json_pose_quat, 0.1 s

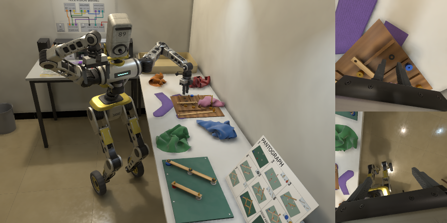R 331 -269 422, 0 0 -100, 0 -100 0, 110. L 159 517 62, 0 0 -100, -16 99 0, 28. Base. Camera 1547 -787 999, -67 55 -51, 61 79 5
{"right": {"position": [0.331, -0.269, 0.422], "rotation": [0.000, -1.000, 0.000, 0.000], "gripper": 0.110}, "left": {"position": [0.159, 0.517, 0.062], "rotation": [0.000, 0.081, -0.997, 0.002], "gripper": 0.028}, "base": [0.000, 0.000, 0.000]}

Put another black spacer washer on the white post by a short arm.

{"right": {"position": [0.331, -0.269, 0.421]}, "left": {"position": [0.157, 0.518, 0.041], "rotation": [-0.001, 0.050, -0.999, -0.002]}}
